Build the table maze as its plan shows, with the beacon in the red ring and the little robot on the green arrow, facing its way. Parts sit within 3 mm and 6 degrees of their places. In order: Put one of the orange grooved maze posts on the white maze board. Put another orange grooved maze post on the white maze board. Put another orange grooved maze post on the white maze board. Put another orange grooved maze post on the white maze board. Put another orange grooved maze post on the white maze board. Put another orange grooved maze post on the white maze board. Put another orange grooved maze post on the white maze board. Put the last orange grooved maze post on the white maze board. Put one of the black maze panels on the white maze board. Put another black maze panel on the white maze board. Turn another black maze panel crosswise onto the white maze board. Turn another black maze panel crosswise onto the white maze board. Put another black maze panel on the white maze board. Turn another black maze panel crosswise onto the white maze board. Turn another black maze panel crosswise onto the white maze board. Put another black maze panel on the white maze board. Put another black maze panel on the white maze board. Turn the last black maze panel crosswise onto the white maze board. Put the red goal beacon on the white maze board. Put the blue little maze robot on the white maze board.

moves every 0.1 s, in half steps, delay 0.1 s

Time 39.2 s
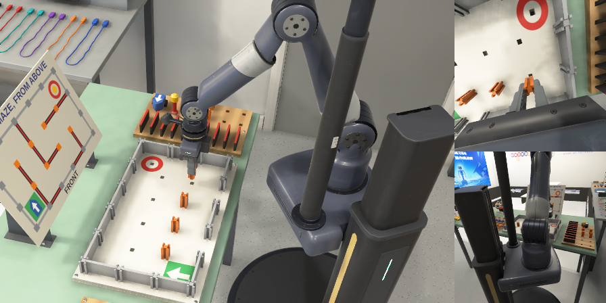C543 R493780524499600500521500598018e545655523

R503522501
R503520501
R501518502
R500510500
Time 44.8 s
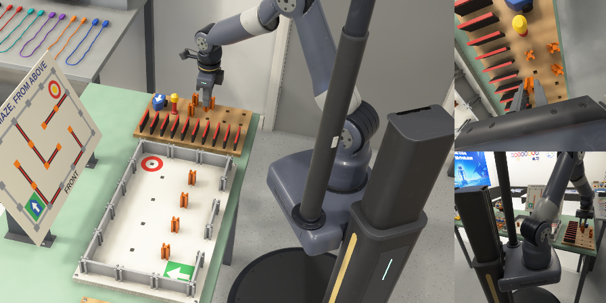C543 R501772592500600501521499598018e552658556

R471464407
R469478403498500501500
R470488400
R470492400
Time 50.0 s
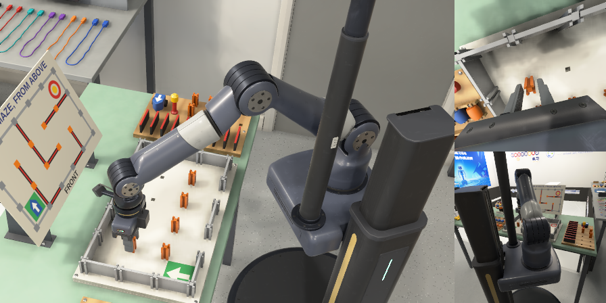C543 R459785463501600499521501598032e525682493

R502446504
R509446525
R521464561
R530482591
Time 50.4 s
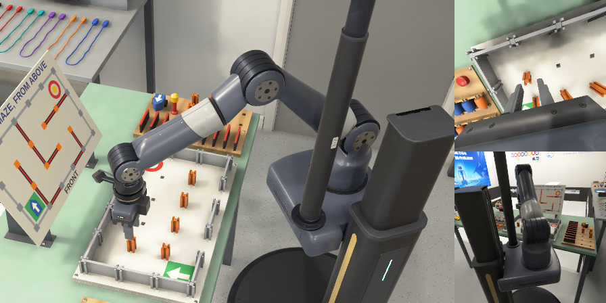C543 R460775467500600499521501598032e528676495

R535494601
R535498601
R535498601
R534498604
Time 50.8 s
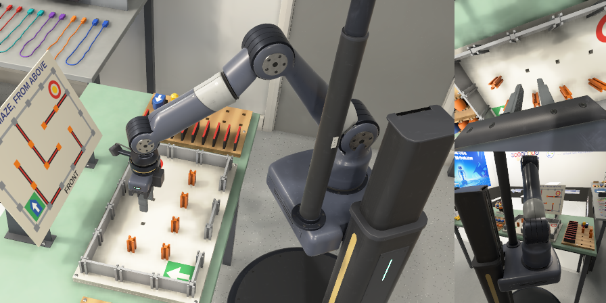C543 R468774491500600499521501598032e535665508

R535498601
R535500601
R535500601
R534498604
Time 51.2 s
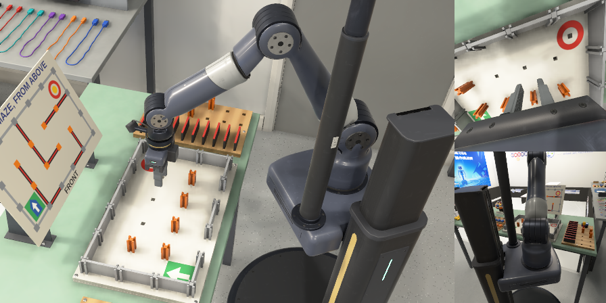C543 R475774514500600499521501598032e539660519

R533498602
R535498601
R535498601501500502500
R535498601
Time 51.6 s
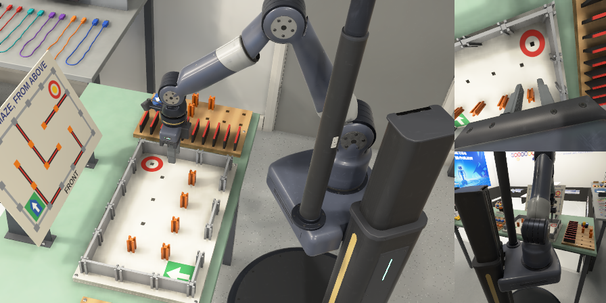C543 R482773536500600499521501598032e543656530

R535500601
R532500600
R533498602
R535498601
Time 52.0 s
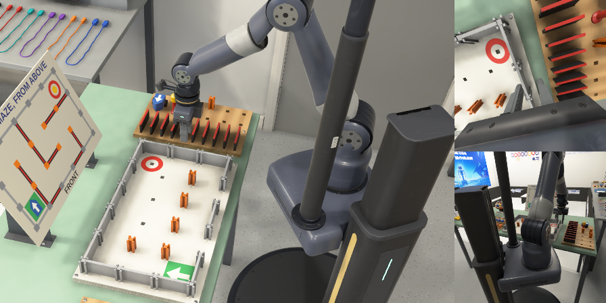C543 R489774559499600499521501598032e547656540

R535498601
R535500601
R532500600
R532498600
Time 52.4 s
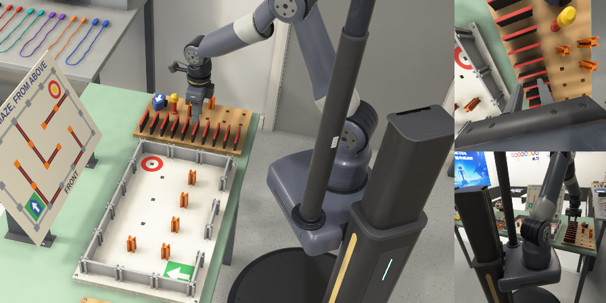C543 R496774581499600499521501598032e550657550

R534498600
R534500600
R533502598
R528510580
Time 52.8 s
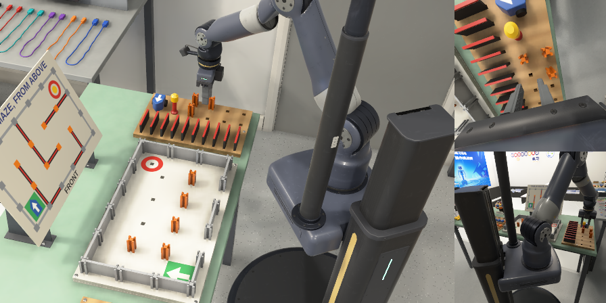C543 R502774600500600499521501598032e552659558

R519520553503500501500
R511518530
R506508511
R503500501
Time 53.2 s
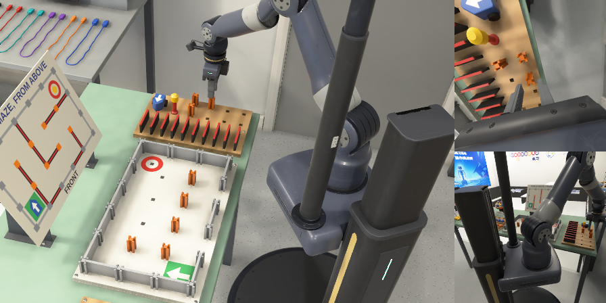C543 R506777611499600500521500598032e552663566

hold
hold
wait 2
R503498496
hold
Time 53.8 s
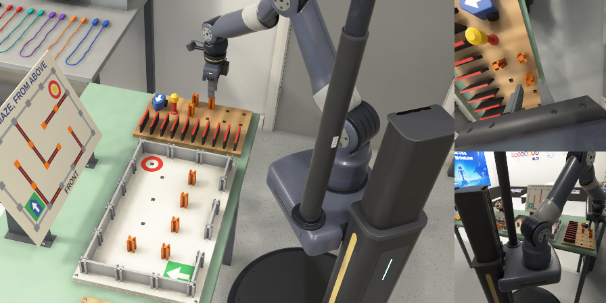C543 R506777611499600500521500598032e552663566

R503498496
hold
hold
R502524499
